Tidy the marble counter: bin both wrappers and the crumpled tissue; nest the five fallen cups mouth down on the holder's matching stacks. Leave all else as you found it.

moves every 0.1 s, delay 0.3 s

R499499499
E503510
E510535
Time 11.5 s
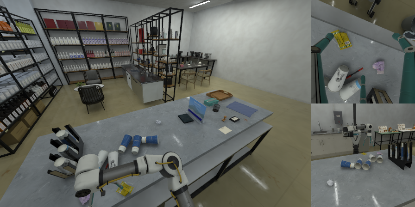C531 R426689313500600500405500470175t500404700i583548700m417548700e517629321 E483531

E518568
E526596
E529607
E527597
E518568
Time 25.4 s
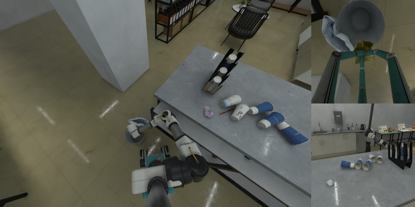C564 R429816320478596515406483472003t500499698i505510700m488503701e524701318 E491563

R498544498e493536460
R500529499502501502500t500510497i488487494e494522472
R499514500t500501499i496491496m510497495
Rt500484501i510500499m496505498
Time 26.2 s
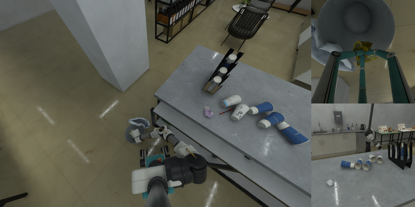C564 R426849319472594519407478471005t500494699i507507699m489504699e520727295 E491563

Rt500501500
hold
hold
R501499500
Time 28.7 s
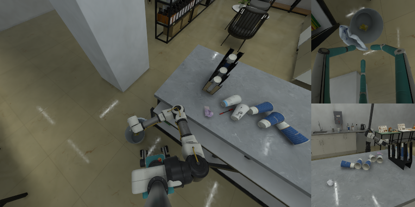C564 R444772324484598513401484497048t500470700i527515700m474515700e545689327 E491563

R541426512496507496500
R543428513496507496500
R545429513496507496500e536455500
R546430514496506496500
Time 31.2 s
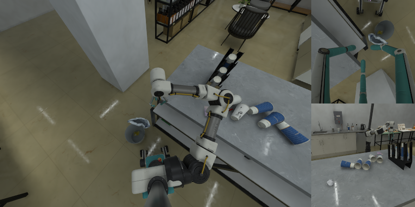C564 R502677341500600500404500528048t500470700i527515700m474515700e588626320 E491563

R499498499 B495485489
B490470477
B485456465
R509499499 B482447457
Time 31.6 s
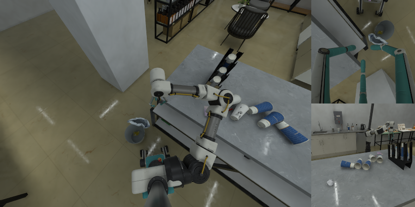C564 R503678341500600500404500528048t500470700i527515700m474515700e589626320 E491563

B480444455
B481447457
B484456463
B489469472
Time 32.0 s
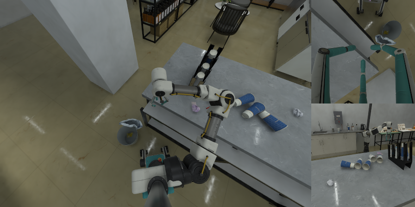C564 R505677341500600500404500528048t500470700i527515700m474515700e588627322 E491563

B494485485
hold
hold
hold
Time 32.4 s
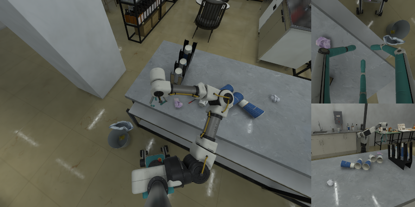C564 R499677341499600500404499528048t500470700i527515700m474515700e582626321 E491563

hold
hold
hold
hold
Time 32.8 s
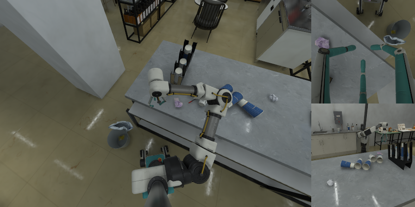C564 R501677341501600500404501528048t500470700i527515700m474515700e586626321 E491563

hold
hold
R511503502500503500500
R525508507500507500500
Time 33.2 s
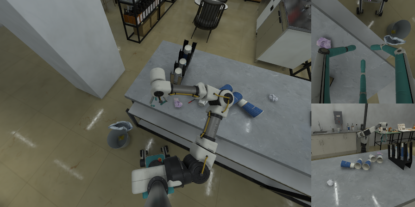C564 R502677341500600500404500528048t500470700i527515700m474515700e588626320 E491563

R544515512500511500500
R555519516500514500500
R563522518500516500500
R566523520500517500500e548521471
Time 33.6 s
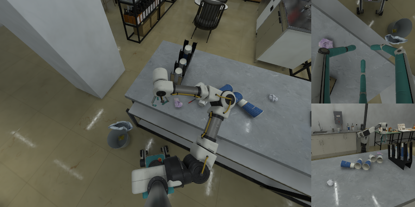C564 R507679343500600500405500533048t500470700i527515700m474515700e591628319 E491563

R566524519500518499500e544520470
R564523519500517499500e539517470
R556519516500515499500e532518474
R546516513500512499500e524514479
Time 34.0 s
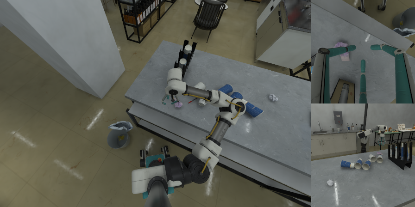C564 R528687349499600500413499550048t500470700i527515700m474515700e606635312 E491563

R532511509501509499500
R520506506
R510502502501503499500
R503500500500501500500
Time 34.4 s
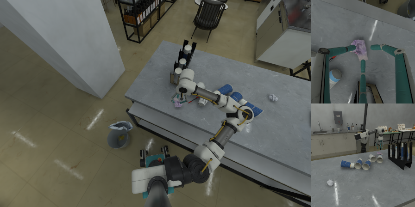C564 R546694355500600499423500564048t500470700i527515700m474515700e617640303 E491563

hold
hold
hold
R499512499
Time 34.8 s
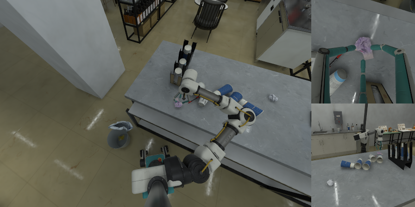C564 R550695357500600500425500567048t500470700i527515700m474515700e620642300 E491563

R498525499
R498538500
R498539500
R498533500
R499524499t500503500i497498500m503499500
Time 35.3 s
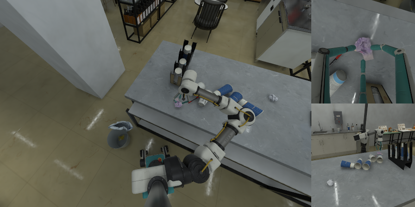C564 R550699357500600500425500566048t500470700i527515700m474515700e620643300 E491563

R499513499501500500500t500505500i495497500m505497500
Rt500505500
Rt500505500i495497500m505497500
Rt500505500i495497500m505497500
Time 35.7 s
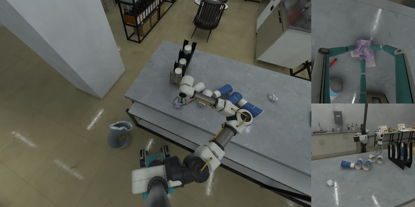C564 R550710357500600500425500566048t500470700i526515700m474515700e621648300 E491563

Rt500505500
Rt500505500i495497500m505497500
Rt500505500i495497500m505497500
Rt500505500i494497500m506497500
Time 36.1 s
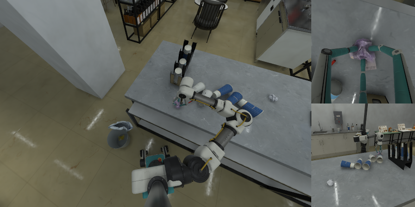C564 R550712357500600500425500566035t500477699i521512700m479512700e621649300 E491563

Rt500506500i494497499m506497499
Rt500506500i494496499m506496499
Rt500506499i494496499m506496499
Rt500507499i494496499m506496499
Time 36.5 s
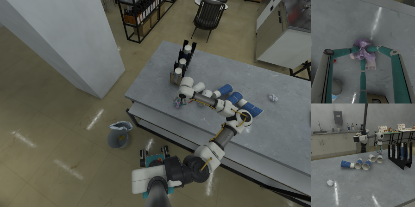C564 R550712357500600501425500566028t500481700i518510700m481511700e621649300 E491563

Rt500502499i494497499m502499499
Ri494497499
Rt500504499i495497498m505497498
Rt500510497i490494496m512493496
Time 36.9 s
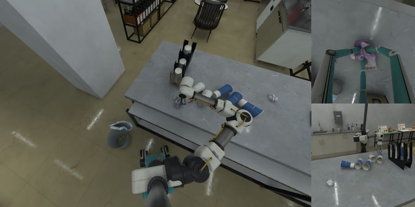C564 R550712357500600501425500566021t500485700i515508700m484509700e621649300 E491563

Rt500514496i485492494m517490495
R499498499i485492494m516491495
R499488499
R498475499t500508498i488493496e499489500
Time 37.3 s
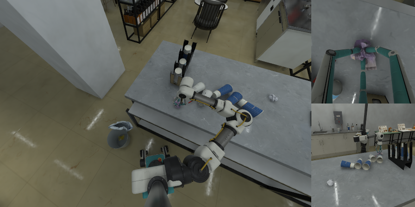C564 R550712357500600500425500566020t500485700i513508700m483510700e621649300 E491563

R498460499t500508497
R499448499t500508497m511494496
R499442498t500508497i488493495
R499442498m511493496
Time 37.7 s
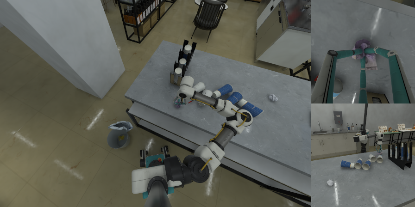C564 R550709357500600500425500566007t500492698i509505698m490506698e621648300 E491563

R498447498
R498454499500499499500e492482504
R499465499e494486502
R499476499e496489501
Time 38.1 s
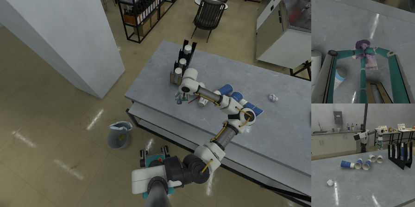C564 R550691357500600501425499566007t500492698i509505699m490506698e619641301 E491563

R500487499
hold
R499497498
hold
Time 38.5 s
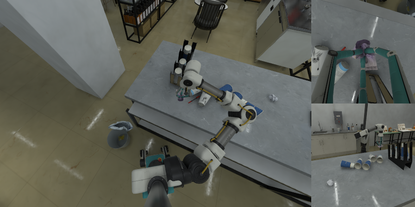C564 R550679357500600501425500566006t500492698i509505699m490505698e617635302 E491563

hold
hold
hold
B499502506
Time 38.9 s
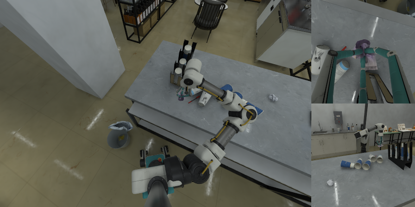C564 R550677357501600500425500566006t500492698i509505699m490505698e617634302 E491563

B496506516
B493512528
B490517540
B488522551
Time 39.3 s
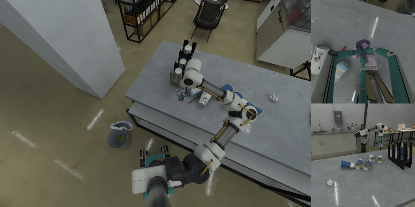C564 R550677357500600500425500566006t500492698i509505699m490505698e616634302 E491563

B485526561
B483529569
B481530575
B479532580
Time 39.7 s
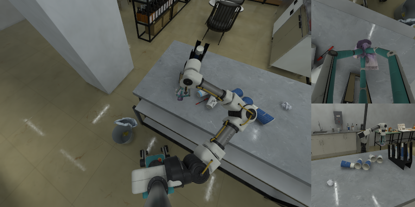C564 R548677357500600500425500566006t500492698i509505699m490505698e614634302 E491563

B478533583
B478534584
B479533582
R500499499 B480533579
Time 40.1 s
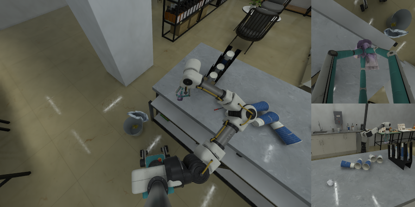C564 R549677357501600500425500566006t500492698i509505699m490505698e615634302 E491563

B481531575
B483528568
B485524560
B488520550
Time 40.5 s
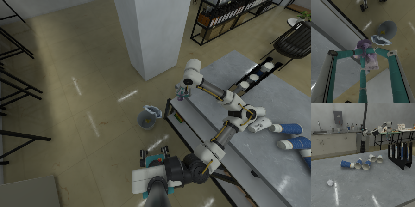C564 R550677357501600500425500566006t500492698i509505699m490505698e617634302 E491563

R501499499500500501500 B491516539
R501499499 B494512527
B496507515
hold
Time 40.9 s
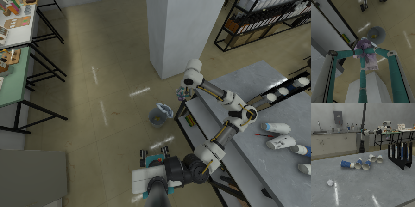C564 R551677357501600500425501566006t500492698i509505699m490505698e618635302 E491563

hold
hold
hold
hold
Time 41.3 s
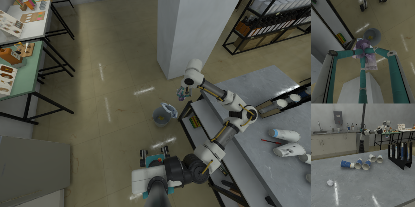C564 R552677357500600500425500566006t500492698i509505699m490505698e619635302 E491563

hold
hold
hold
R495513502501499500500
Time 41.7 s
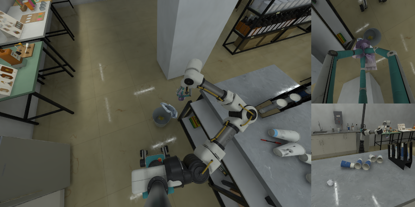C564 R550677357500600500425500566006t500492698i509505699m490505698e617635302 E491563

R490530506502498500500
R484551512503496500500
R479563515503495500500
R476572517504494500500e496527510
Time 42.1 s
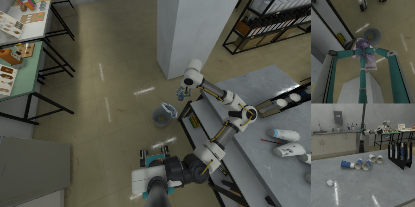C564 R550678357500600501425500566006t500492698i509505699m490505698e617635302 E491563

R475576518504494501500
R476577518505494501500
R476578518505494501500
R477578517505494501500e488533512
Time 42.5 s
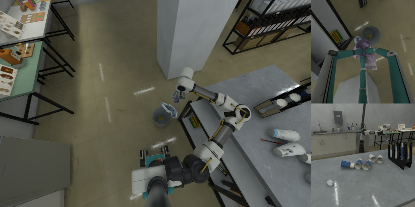C564 R544698362500600503421498562006t500492698i509505699m490505698e615642305 E491563

R477579516505495501500e486533512
R479579515506496501500e486534510
R481581513506496501500e486536509
R483581512506496501500
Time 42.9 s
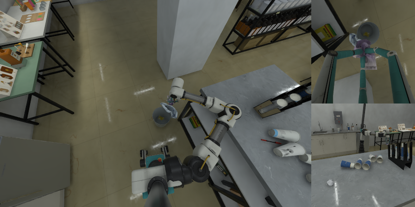C564 R536724369499600508417495556006t500492698i509505699m490505698e611653310 E491563

R485582511506497501500
R487582509506498501500
R488583508506498501500e482542502
R491583506506499501500e482542500
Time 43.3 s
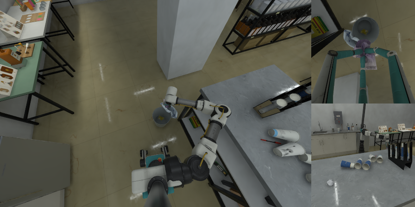C564 R529752375498599513415491551006t500492698i509505699m490505698e606664314 E491563

R492583505507499501500e480543499
R493584504507500501500e479546496
R494584504507500502500e476548494
R495584503506500502500
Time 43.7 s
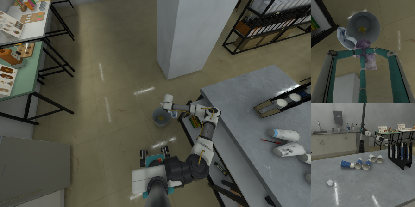C564 R525781378497598518413488548006t500492698i509505699m490504698e599679316 E491563

R496584503506500501500
R496583503506500501500
R495580503507500501500e460551485
R496571503506500501500e460546484
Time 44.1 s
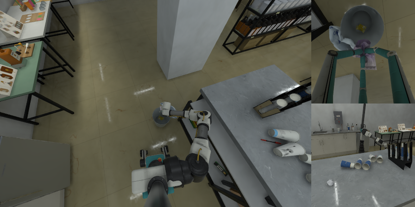C564 R523809380495597525413484547006t500492698i509505699m490504698e591694314 E491563

R497560502506500501500e461539485
R498543502e469529487
R499528501t500507498i489493495m511495496
Rt500494501i501500499m499502500
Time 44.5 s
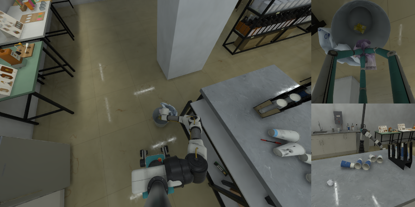C564 R521837381494595530413480546006t500492698i509505699m490504698e578711310 E491563

Rt500470503i523513502m477514502
Rt500456501i537522501m463522501
Rt500462500i536521500m465521500
Ri520512499m481511499
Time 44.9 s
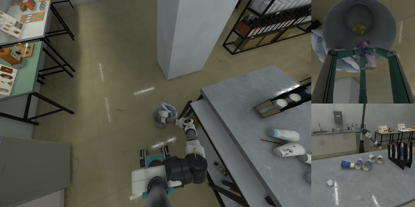C564 R520849382493594533413478545006t500492698i509505699m490505698e570719307 E491563

Rt500495499i506504499
hold
Rm501500500
hold
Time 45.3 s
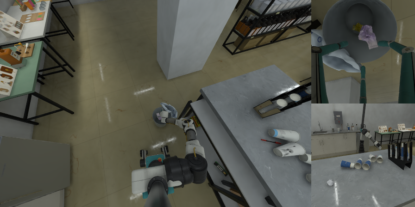C564 R521849382493594533413478545096t500446700i547527700m453527700e570719306 E491563

hold
R500498499
hold
hold
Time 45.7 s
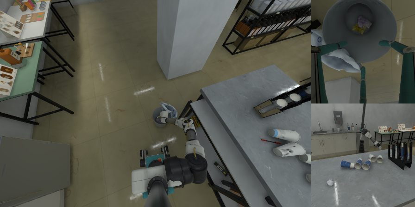C564 R521849382493594533414478545100t500444699i549529699m451528699e570719306 E491563

hold
hold
hold
R502482500500501500500
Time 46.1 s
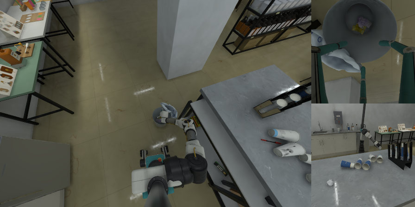C564 R521849382493594533414478545100t500444699i549529699m451529699e570719306 E491563

R504465501499502500500
R507442504497503500500
R508428504496504500500e539456517
R509418505495504500500e540450518
R510414504495505500500e537448515
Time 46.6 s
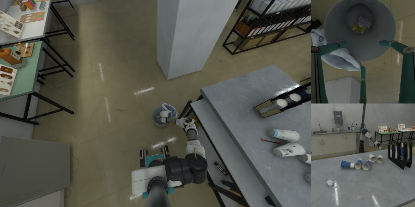C564 R521845382494594533414478546100t500444699i549529699m451528699e574716307 E491563

R510413504494505500500
R510412504494505500500
R511412504494504499500
R513412505494504499500e523453506
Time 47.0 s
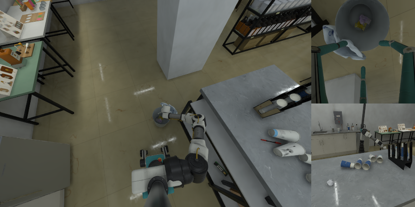C564 R524820384495595530416480551100t500444699i549529699m451528699e587701313 E491563

R515413507494504499500e520453505
R517413508494505499500e518454503
R520414508494505499500e515458501
R522414509494505500500e514459499
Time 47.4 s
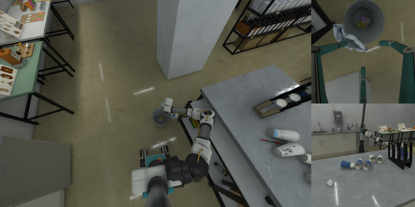C564 R528791385496597524419483556100t500444699i549529699m451528699e597685315 E491563

R525416509494504500500e512461498
R527417511494504500500e510463498
R528418511494504499500e507465498
R531418513495504499500e504466499
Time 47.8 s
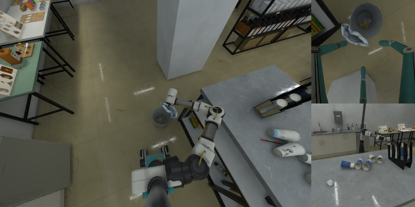C564 R535762388498598519422487562100t500444699i549529699m451528699e604670315 E491563

R532419513495504499500e501467500
R534419513495504499500e498469501
R535421513495505499500e495470502
R535421514495504499500e491469503
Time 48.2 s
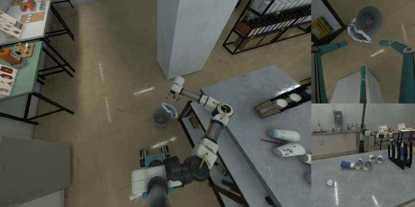C564 R545735391499599512425491566100t500444699i549529699m451528699e607658313 E491563

R534421513495504499500e485468507
R533423513495504499500e481469508
R530431511496504499500e480471508
R525442509497503499500
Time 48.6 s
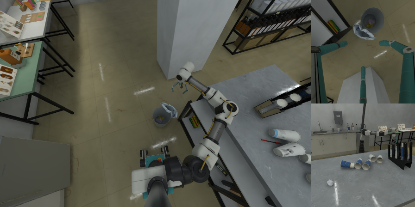C564 R557708396499600507429495570100t500444699i549529699m451528699e606647313 E491563

R518457506498502499500
R511471503
R505485501499501499500
hold
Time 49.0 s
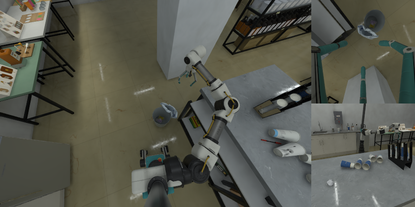C564 R568684400500600502432498573100t500444699i549529699m451528699e600636316 E491563

R500497499
hold
hold
hold
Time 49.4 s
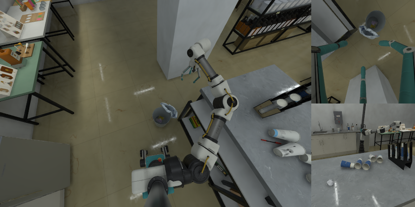C564 R571677401500600500433500574100t500444699i549529699m451528699e597633317 E491563

hold
R498499498
hold
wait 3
B497497499
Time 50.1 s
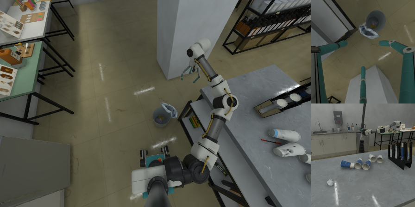C564 R571677401501600500433500574100t500444699i549529699m451528699e597633317 E491563

B493494497
B487489495
B482484492
B477479490
B472475488
